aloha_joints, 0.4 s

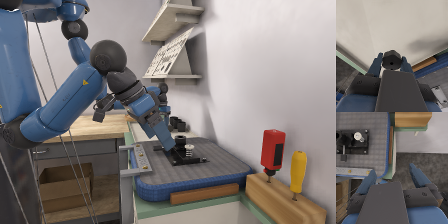R joints 19 2 129 23 -106 -34, 483 -265 220, 47 23 -85, 44 -90 0, 94. L joints 21 14 95 0 -109 36, 487 370 88, 0 -1 -100, 83 -55 1, 51. Torso joints 804. Base. Camera 491 -733 368, 3 98 -17, 100 -3 1
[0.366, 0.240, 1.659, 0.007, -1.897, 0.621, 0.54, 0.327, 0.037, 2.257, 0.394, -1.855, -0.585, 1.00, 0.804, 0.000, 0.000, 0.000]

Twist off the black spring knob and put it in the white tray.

[0.541, 0.318, 1.471, -0.002, -1.782, 0.167, 0.44, 0.327, 0.037, 2.257, 0.394, -1.856, -0.585, 1.00, 0.804, 0.000, 0.000, 0.000]
